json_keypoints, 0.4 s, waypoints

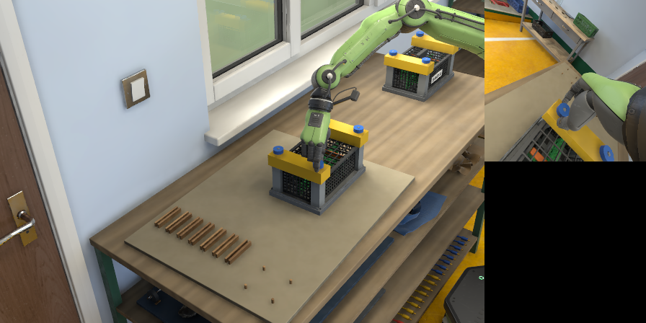R 570 -502 171, 0 0 -100, 96 28 0, 18, tips 13 23 124, 18 69 126, 6 43 70, -10 41 62. Base. Camera 1661 199 1037, -62 -55 -55, -64 77 -6
{"arm": {"points": [570.1, -501.4, 290.5, 551.7, -507.0, 170.5, 588.5, -496.1, 170.5], "thumb": [12.9, 22.8, 124.5], "index": [17.8, 69.2, 126.3], "middle": [6.2, 43.3, 70.2], "ring": [-10.2, 41.4, 62.2]}, "base": [0.0, 0.0, 0.000]}

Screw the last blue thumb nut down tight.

{"arm": {"points": [570.3, -501.0, 290.3, 560.7, -504.1, 170.3, 579.8, -498.4, 170.3], "thumb": [2.3, 37.0, 124.2], "index": [28.7, 55.6, 124.4], "middle": [6.2, 43.2, 70.3], "ring": [-10.2, 41.4, 61.9]}, "base": [-0.1, 0.0, 0.001]}
